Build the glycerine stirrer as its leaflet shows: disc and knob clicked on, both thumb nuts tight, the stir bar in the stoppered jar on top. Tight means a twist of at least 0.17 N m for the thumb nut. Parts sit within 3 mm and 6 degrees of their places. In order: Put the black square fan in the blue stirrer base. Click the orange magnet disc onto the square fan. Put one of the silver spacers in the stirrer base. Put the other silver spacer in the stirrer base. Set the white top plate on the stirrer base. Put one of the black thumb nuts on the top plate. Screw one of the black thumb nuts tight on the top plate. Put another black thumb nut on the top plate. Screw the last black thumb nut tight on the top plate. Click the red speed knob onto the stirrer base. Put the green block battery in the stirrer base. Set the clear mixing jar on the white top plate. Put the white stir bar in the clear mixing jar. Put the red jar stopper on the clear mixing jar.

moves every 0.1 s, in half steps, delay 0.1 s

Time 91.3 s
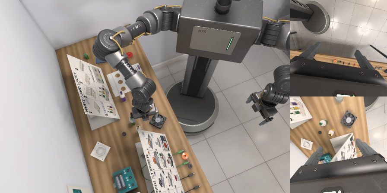C565 R485774349499600500597500525105e451675393 L616754345500600500532500405110e672658352

R537600538499446498500e499576473
R537600538500446500500e501580473
R537600538500444500500e505588474
R539600537500444500500e506592478
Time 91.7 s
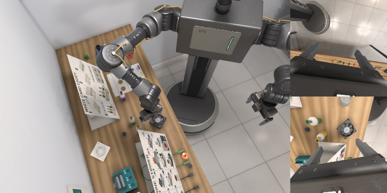C565 R492794356500600500580500560105e451689387 L616754345500600500532500405110e672658352

R537598536500448500500e515584477
R533592530500454500500
R522576521499468498500
R509558512499484498500
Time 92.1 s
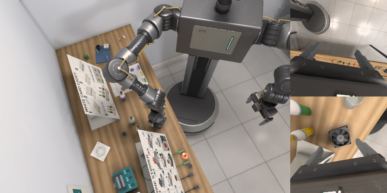C565 R500814363500600501554500584105e454705382 L616754345500600500532500405110e672658352

R503532503e499534502
hold
hold
hold
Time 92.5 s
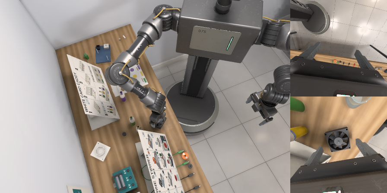C565 R500820364501600500551500586105e455713382 L616754345500600500532500405110e672658352

hold
R500524500501500502500
R498546501
R499556502
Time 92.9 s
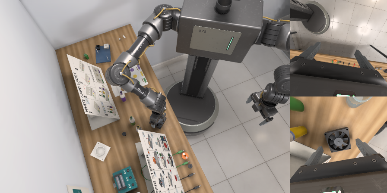C565 R500823364500600500551500586105e455714382 L616754346500600500532500405110e672658352

R500548500498500501500
R500530500
hold
R500500500
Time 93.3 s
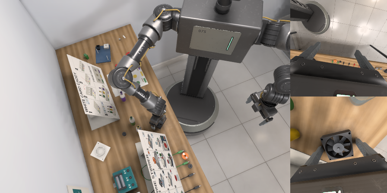C565 R500831364499600500551500586105e457721381 L616754345500600500532500405110e672658352

hold
hold
R500500500500500500466
hold
hold
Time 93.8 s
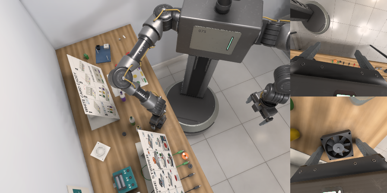C565 R500831364499600500551500586104e457722381 L616754345500600500532500405110e672658352

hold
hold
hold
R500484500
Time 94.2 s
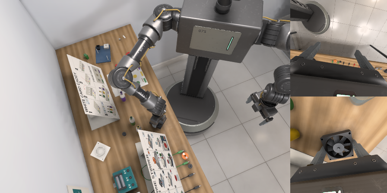C565 R500831364499600500551500586079e457722381 L616754345500600500532500405110e672658352

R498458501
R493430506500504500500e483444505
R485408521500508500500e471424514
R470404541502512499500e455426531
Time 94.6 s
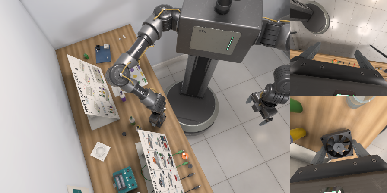C565 R499821364499600500552501585081e455716382 L616754345500600500532500405110e672658352

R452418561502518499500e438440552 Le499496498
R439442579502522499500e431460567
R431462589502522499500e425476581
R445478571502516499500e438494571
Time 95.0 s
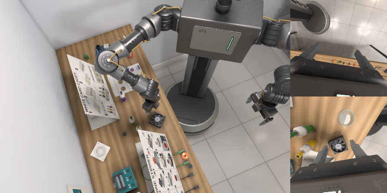C565 R490806377500600500563500578071e444703391 L616754345500600500532500405110e672658352

R475492536
R496500507
hold
R503500497500500500534
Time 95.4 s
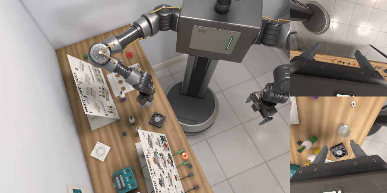C565 R484804384500600500566500575071e436702401 L616754346500600500532500405110e672658352

R513500486500494500500
R525504470500488500500
R542522449500480500500
R552540434500476500500
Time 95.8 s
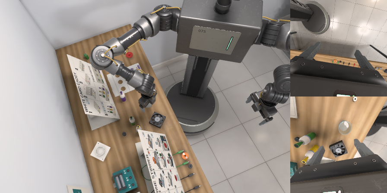C565 R488805380500600500562500578102e438703397 L616754346500600500532500405110e672658352

R559550426500474500500
R554550431500476500500
R537548455498482501500e551532459
R518546481
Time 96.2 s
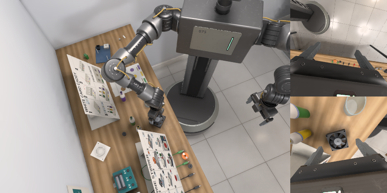C565 R500816365500600501547499588105e453711383 L616754345500600500532500405110e672658352

R503530497
hold
hold
R500500500500500500500
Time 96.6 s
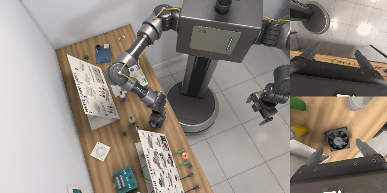C565 R500820365500600500546500589105e454714382 L616754345500600500532500405110e671658352

hold
R498510501
R496532501
R496548501
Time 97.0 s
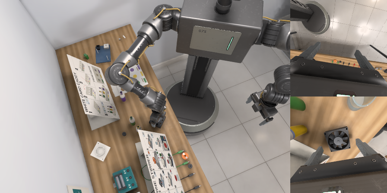C565 R500821365500600500546500589105e454715382 L616754345500600500532500405110e671658352

R498552501
R498542499
hold
hold
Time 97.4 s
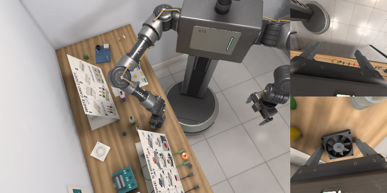C565 R499831365500600500546500589105e455723383 L616754345500600500532500405110e672658352

R501500502
hold
hold
hold
R500498500500500500466
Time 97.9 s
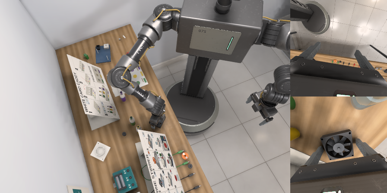C565 R499831365500600500546500589105e455723383 L616754345500600500532500405110e672658352

hold
hold
hold
hold
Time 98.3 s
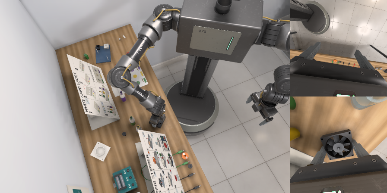C565 R499831365500600500546500589079e455723383 L616754345500600500532500405110e672658352

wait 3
R500474500
R497448505e486454502
R484422519499506498500
R469412539500512500500
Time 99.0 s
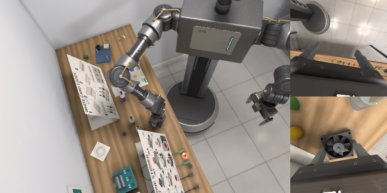C565 R499826365500600500546500589079e454719383 L616754345500600500532500405110e672658352

R454418558500518500500
R441438574502522499500
R434458584502522499500e429468575
R431468589502522499500e430476585
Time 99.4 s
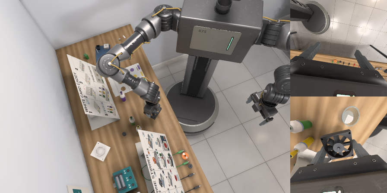C565 R489809378500600500558500582079e439706397 L616754345500600500532500405110e672658352

R432476591502520499500e426502601
R430482592502520501500e429510613
R428484592502520501500
R428488592502520501500
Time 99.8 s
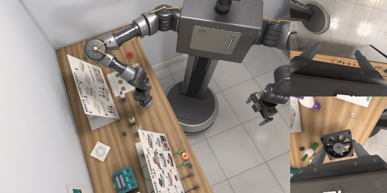C565 R475804396500600500569500573079e424706419 L616754345500600500532500405110e672658352

R428492594502518499500
R430494592502516501500
R430496592502516501500
R429496590501516502500
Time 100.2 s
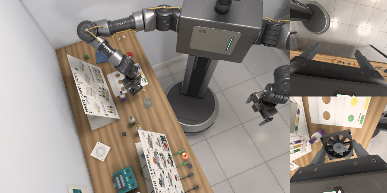C565 R460803415500600502577499564079e416707450 L616754345500600500532500405110e672658352

R430498592500518500500
R430498594500518500500
R430500592500516500500e532514657
R428500592501516502500e542498640
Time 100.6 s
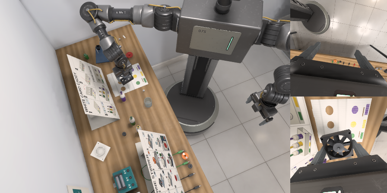C565 R446802434501600501584499554079e420712486 L616754345500600500532500405110e672658352

R428500592501518502500e545474618
R429498590501518502500e548468601
R427500590499518502500
R427502590499518502500
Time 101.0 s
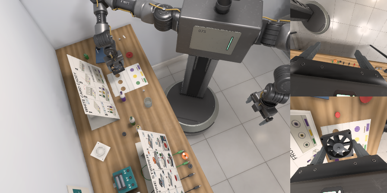C565 R431802452500600502590499543079e430707508 L616754345500600500532500405110e671658352

R428506592498518501500
R428506592498520501500
R429508590500522500500e534498542
R431512587501524502500
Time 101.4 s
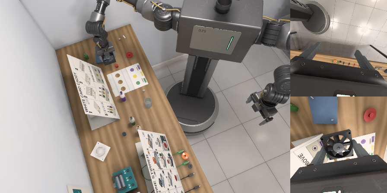C565 R419803469501600500595499533079e438705518 L616754346500600500532500405110e671658352

R432522585501524502500
R439532579500524500500
R456542558500518500500
R477544529501510502500
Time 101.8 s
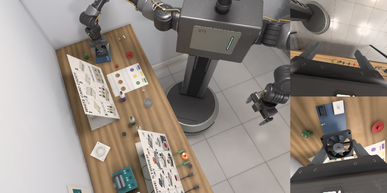C565 R405808486501600500599499516079e441705522 L616754345500600500532500405110e672658352

R492528508
R499510502
R502498499500500500500
R502498499
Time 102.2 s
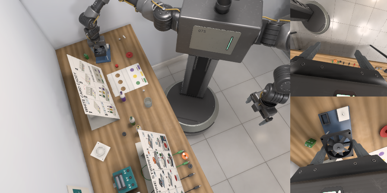C565 R402814491500600500599500512079e440708521 L616754345500600500532500405110e671658352

hold
R500506500e501512502
R504516501500502500500e501516502
R507526502
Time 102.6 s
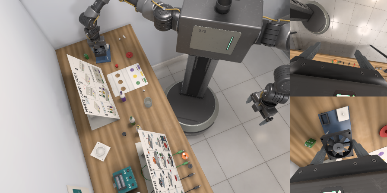C565 R402814491500600500599500512079e440709521 L616754346500600500532500405110e671658352

R504528501
R500534500
R500540500
R500542500
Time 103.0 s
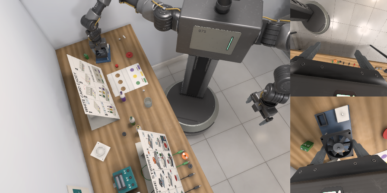C565 R403820491500600500599500511079e440712520 L616754346500600500532500405110e672658352

R500540500
R500528500
R500512500
hold
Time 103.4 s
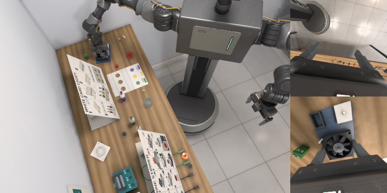C565 R402828491500600500599500511079e438716518 L616754345500600500532500405110e672658352

hold
hold
R500502500500500500516
hold
hold
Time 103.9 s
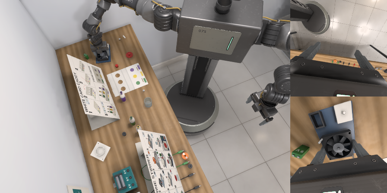C565 R403828491500600500599500511080e438716518 L616754345500600500532500405110e672658352

hold
hold
hold
R502486499
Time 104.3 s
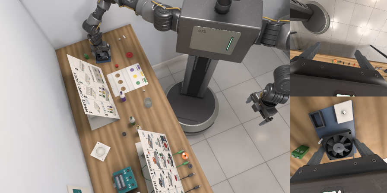C565 R402828491500600500599500511095e438716518 L616754345500600500532500405110e672658352

R503462497
R519452480
R544458449498498501500e510486514
R566472424e506500507
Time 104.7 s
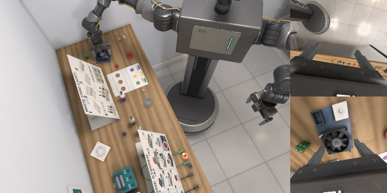C565 R405822488500600500599500511095e439712520 L616754346500600500532500405110e672658352

R576480413498496499500e497504497
R577488411498496499500e485506481
R575494411498496499500e476506471
R575494411496496499500e471508462
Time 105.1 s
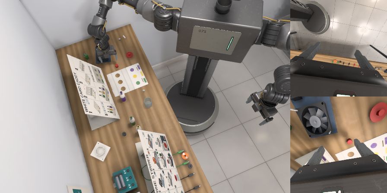C565 R422818468500600498599500514095e437713517 L616754345500600500532500405110e672658352

R575496411495496497500e463506448
R577496411497496497500e455508435
R577494411498496499500e447498413
R575492411498494499500e441482390
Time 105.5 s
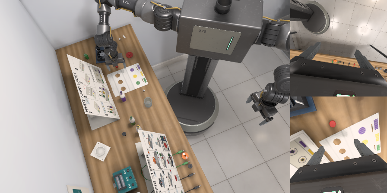C565 R435817453501600496599500516095e431714509 L616754346500600500532500405110e672658352

R575494411e439480369
R577496411498496499500
R579494408496496499500
R577492411498496499500
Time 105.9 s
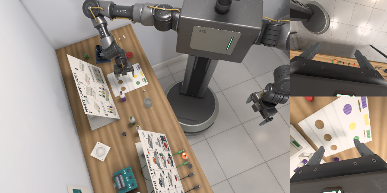C565 R452816432501600494598500520095e418713476 L616754345500600500532500405110e671658352

R576492413498496499500
R577492411498496499500
R575492411498496499500
R575492411498496499500
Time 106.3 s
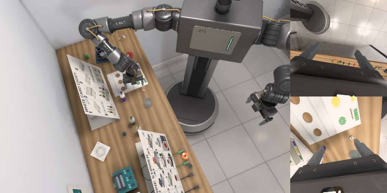C565 R466814416502600493598500522095e417715452 L616754345500600500532500405110e671658352

R578492412498496499500
R578492412498496499500
R578492412498496499500
R576494413498496501500
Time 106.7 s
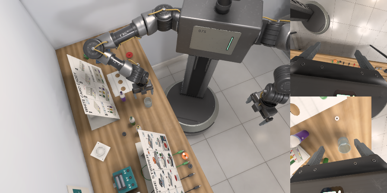C565 R483813396503600491597500525095e427717414 L616754345500600500532500405110e671658352

R576496413498496501500
R575496411498496501500
R575494409498496499500e574494414
R575496409498496499500e574492422
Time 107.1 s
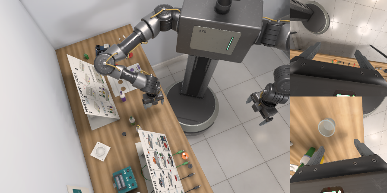C565 R498812378503599490596500527095e442717394 L616754345500600500532500405110e671658352

R572496408498496499500e574492430
R570498408496496499500e572496439
R567500405496496499500
R563502404498496499500
